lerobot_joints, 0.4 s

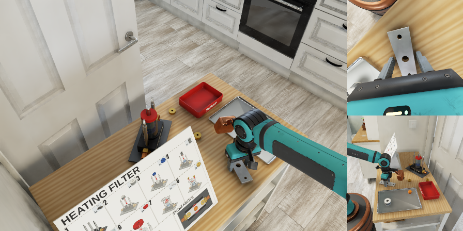R joints -7 -11 119 0 71 15, 529 58 14, 0 0 -100, 14 99 0, 58. Camera 154 507 893, 59 -30 -75, -45 -89 0
{"j1.pos": -7.1, "j2.pos": -10.5, "j3.pos": 119.3, "j4.pos": -0.1, "j5.pos": 71.2, "j6.pos": 15.0, "grip.pos": 53}

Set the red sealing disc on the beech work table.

{"j1.pos": -7.4, "j2.pos": -10.8, "j3.pos": 116.9, "j4.pos": 0.0, "j5.pos": 73.9, "j6.pos": 15.3, "grip.pos": 53}
